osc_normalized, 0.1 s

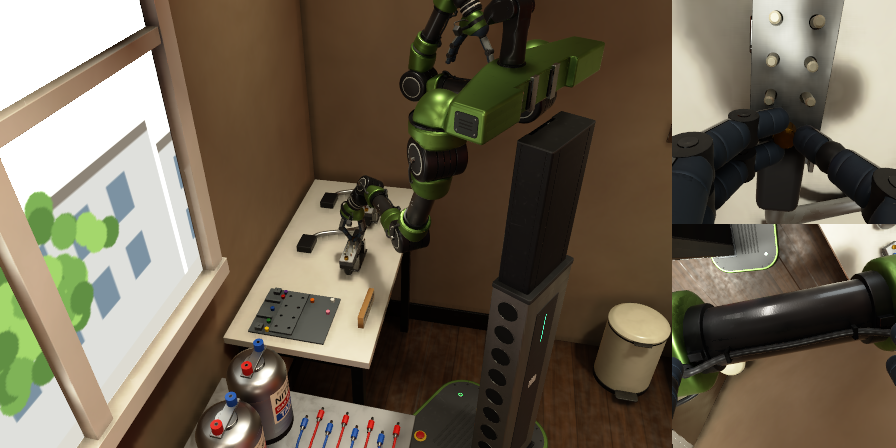R 276 -197 1626, 0 0 -100, 100 0 0, 126, tips 0 -75 146, 12 74 147, -12 74 147. L 579 24 954, -2 -1 -100, 87 49 -2, 3, tips 0 14 145, 12 -6 146, -12 -6 146. Base. Camera -663 1274 2261, 60 -56 -58, -71 -70 -5

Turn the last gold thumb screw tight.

[0.000, 0.000, 0.000, 0.000, 0.000, 0.000, -1.00, 0.000, 0.000, 0.000, 0.000, 0.000, 0.000, 0.000, 0.000, 0.000, 0.005, 0.003, 0.006, 0.003, 0.001, 0.042, 0.99, 0.000, 0.031, 0.012, 0.000, -0.006, 0.006, 0.000, -0.013, 0.006, 0.000, 0.000, 0.000]
